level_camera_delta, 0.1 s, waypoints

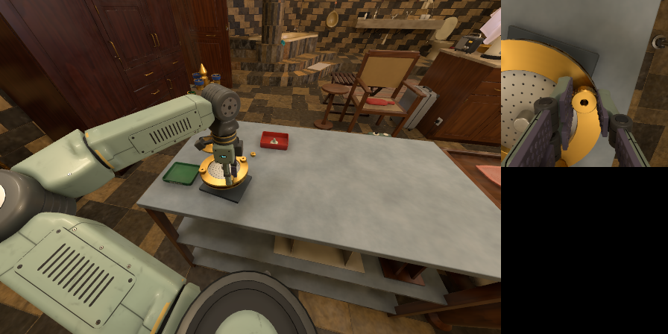R -69 403 374, -1 100 0, -8 0 -100, 23. Base. Head -3 44. Camera 525, 0 69 72, 100 0 0

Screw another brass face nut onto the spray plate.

R501502500500534499477 B500500500 E500500
